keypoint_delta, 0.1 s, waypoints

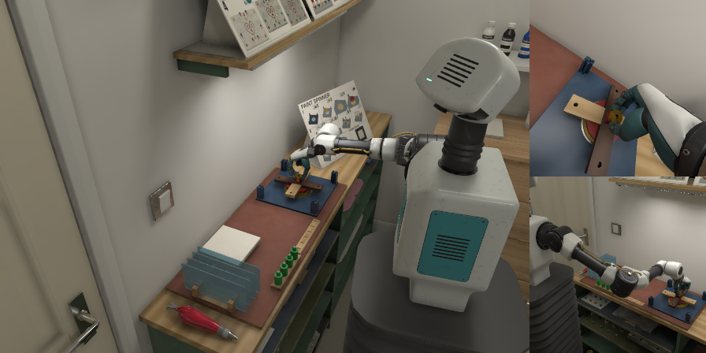R 125 879 1383, 0 100 0, -85 1 53, 22, tips 14 29 124, 24 65 125, 5 67 125, -9 40 60, -21 40 54. Base. Camera 970, -1 54 84, 100 1 0

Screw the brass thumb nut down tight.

R500500501482500500518500498t505527490i498485495m500485494r499501497l500500498 B500499500
